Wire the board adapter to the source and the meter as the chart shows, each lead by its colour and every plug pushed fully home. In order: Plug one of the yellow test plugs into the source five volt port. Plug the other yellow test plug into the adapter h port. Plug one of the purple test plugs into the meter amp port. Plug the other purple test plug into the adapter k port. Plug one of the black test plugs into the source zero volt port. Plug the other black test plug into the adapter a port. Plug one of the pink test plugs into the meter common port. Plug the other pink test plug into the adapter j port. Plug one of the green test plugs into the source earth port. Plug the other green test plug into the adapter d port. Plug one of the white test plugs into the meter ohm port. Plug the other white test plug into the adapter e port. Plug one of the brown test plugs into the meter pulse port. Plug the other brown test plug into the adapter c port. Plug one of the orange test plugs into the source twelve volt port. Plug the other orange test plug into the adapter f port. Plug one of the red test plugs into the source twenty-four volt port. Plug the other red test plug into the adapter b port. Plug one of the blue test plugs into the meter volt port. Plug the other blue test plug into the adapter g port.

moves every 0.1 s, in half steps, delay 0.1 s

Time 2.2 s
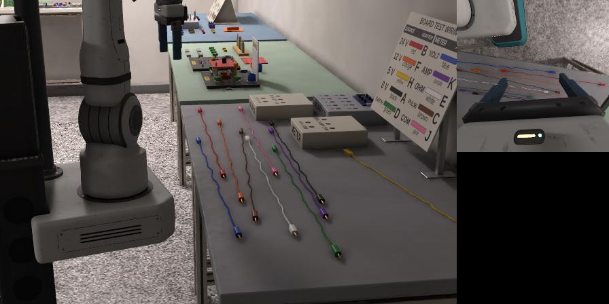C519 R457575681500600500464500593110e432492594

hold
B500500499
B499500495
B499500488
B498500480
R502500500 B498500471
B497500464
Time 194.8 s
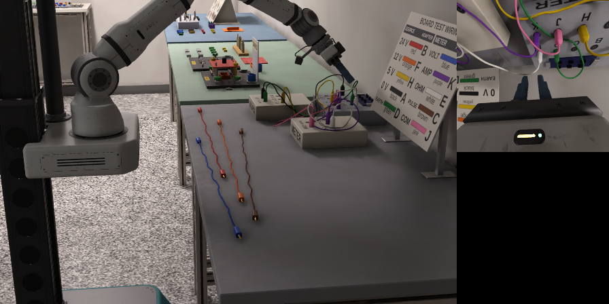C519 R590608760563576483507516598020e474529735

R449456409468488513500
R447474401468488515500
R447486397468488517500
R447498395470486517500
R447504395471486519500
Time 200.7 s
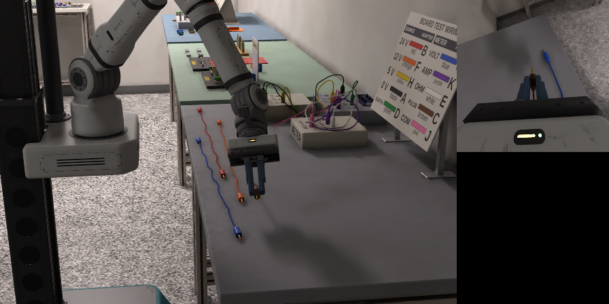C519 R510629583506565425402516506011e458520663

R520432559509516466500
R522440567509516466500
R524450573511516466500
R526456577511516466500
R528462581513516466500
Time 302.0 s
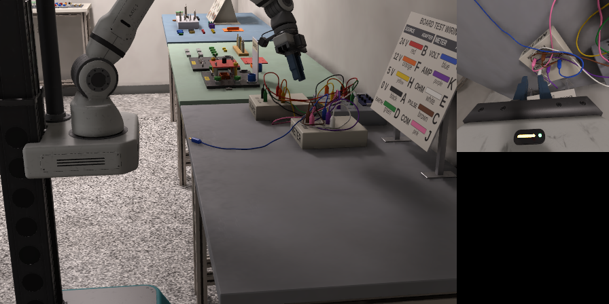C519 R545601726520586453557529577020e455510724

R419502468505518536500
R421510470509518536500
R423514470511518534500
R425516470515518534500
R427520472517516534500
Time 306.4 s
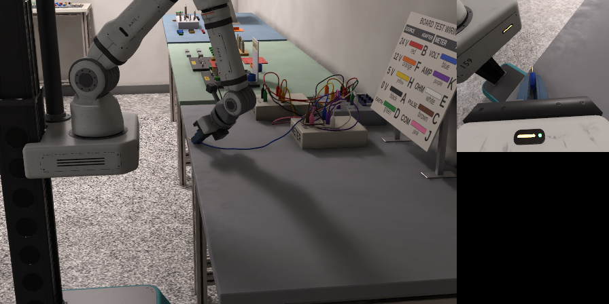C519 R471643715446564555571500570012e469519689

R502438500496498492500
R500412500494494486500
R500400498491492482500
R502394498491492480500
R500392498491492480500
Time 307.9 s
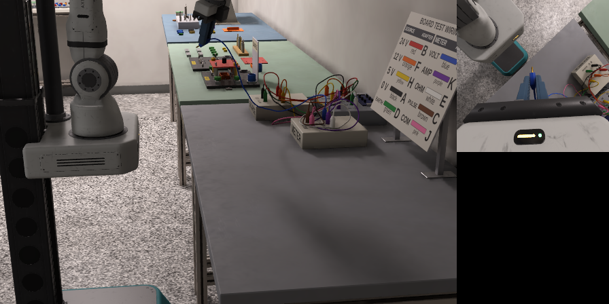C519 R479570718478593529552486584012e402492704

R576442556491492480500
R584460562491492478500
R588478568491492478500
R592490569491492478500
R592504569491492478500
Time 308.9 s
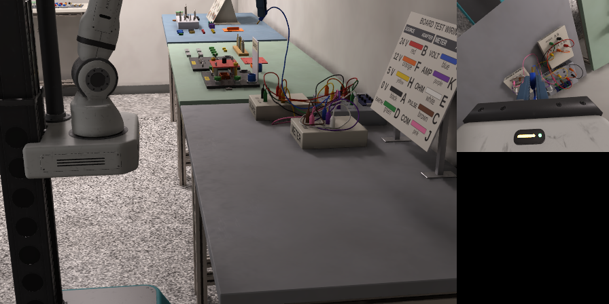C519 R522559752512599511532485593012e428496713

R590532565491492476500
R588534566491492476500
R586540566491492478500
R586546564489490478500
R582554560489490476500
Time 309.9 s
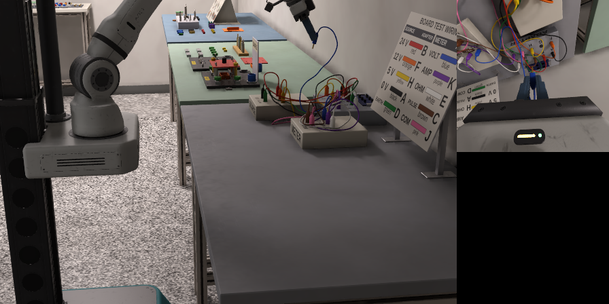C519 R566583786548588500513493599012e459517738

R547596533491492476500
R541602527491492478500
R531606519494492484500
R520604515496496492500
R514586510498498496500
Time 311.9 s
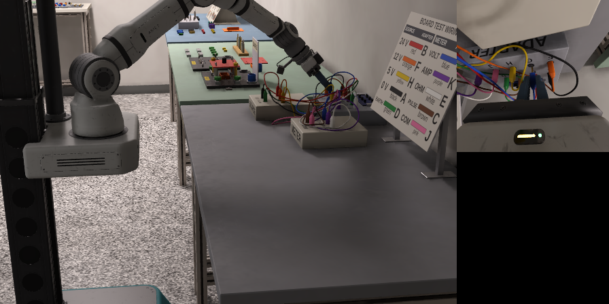C519 R579624796565576497504500600012e473539751

R490498486
R508498510
R517500520
R515500518
R508498510
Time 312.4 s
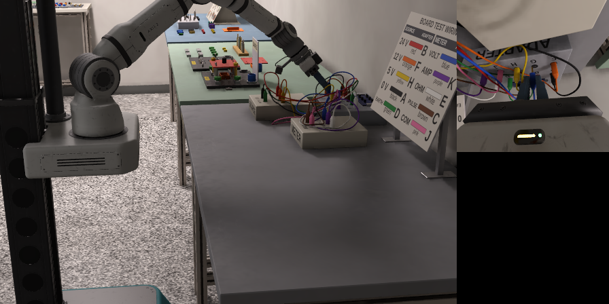C519 R579624795565576497504501600012e472537750

hold
hold
hold
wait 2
R500498498500500494500
R500498500500502490500
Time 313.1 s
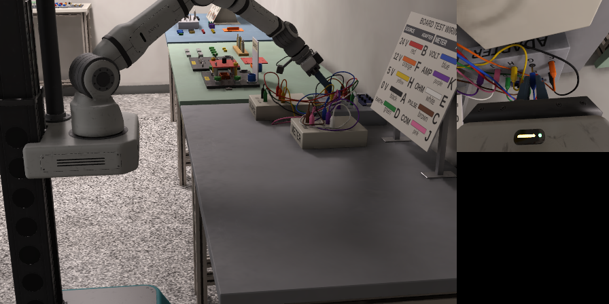C519 R579624796565576497504500600012e473538751

R498500502
R500504500500500498500
R500508498
R500508500
R500510500
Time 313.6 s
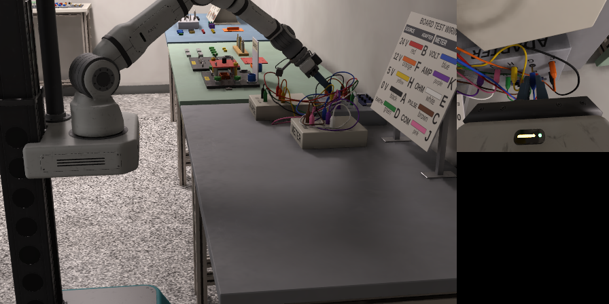C519 R579625796568573497505500600012e472538751

R500510500
R500510500
hold
hold
R500510500
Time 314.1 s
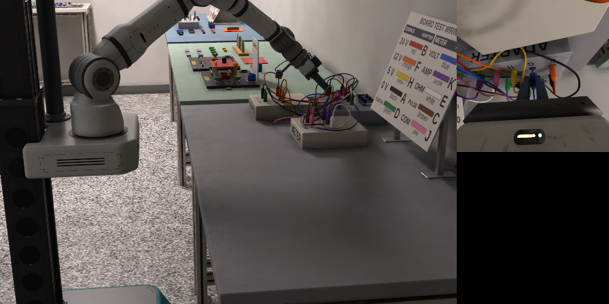C519 R579626796569573497505500600012e473539751

R500520500
R500526500
R500526500
R500528498
R500530498
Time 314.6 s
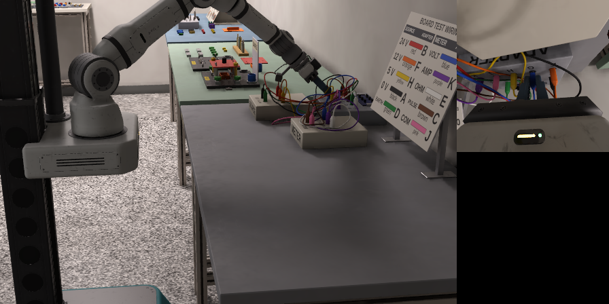C519 R579629796570572497505500600012e473540752

hold
hold
R500512498
R500504498
R500498498
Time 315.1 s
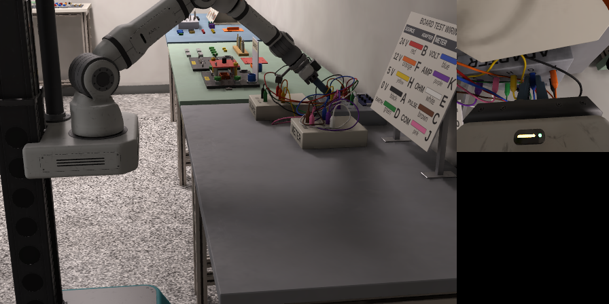C519 R579630796569572497505500600011e473540752

R500494498
hold
hold
R500496498500500500510
R500498498500500500509
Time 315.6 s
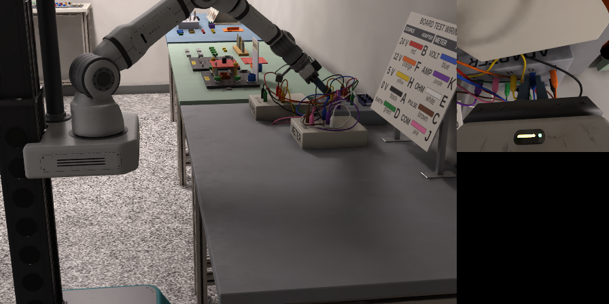C519 R579630796568573497505500600011e473540752

hold
R498500500
hold
hold
R500500500
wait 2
R496470500
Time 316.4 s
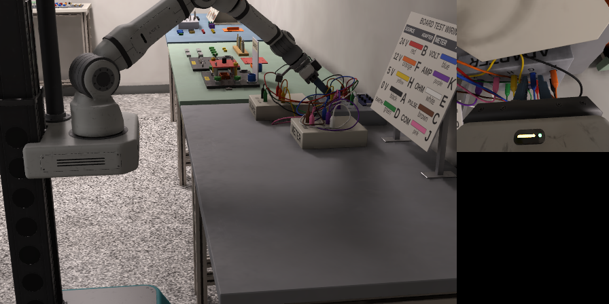C519 R579630796568573497505500600020e473540752

R490440500500500500540
R478412497500500498540
R468404491500500500540
R453404481500500500540
R441414472500500500540
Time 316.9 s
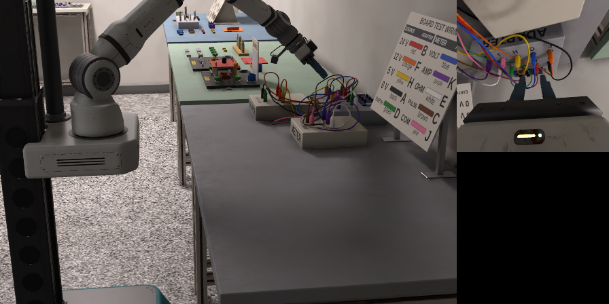C519 R574611795569573497504500600035e467530748

R429426464498500500540
R423438458498500502540
R417448452500500502540
R412456448500502500540
R410464447500502500535
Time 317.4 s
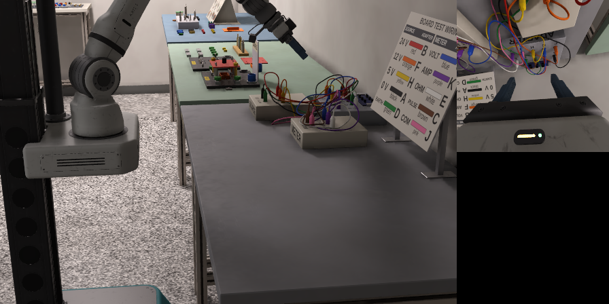C519 R554593784569573497504500600080e449510737

R414472448
R429480456
R447488465
R471496483
hold
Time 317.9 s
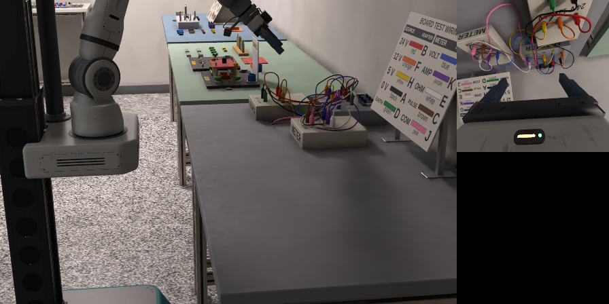C519 R536587772569572497505500600110e432499726

R500502500
hold
hold
hold
hold
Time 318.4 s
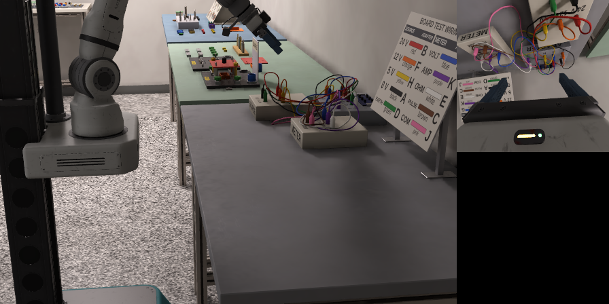C519 R535587772569573496505500600110e431499725

hold
hold
hold
hold
hold
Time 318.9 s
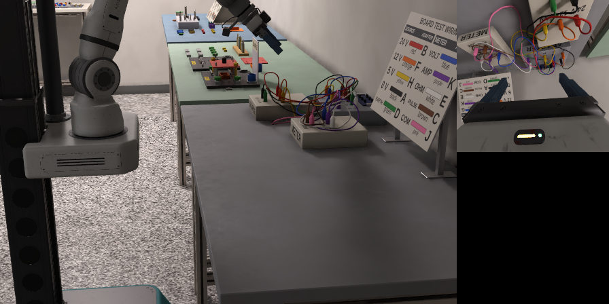C519 R535587772569573496505500600110e431499725

done
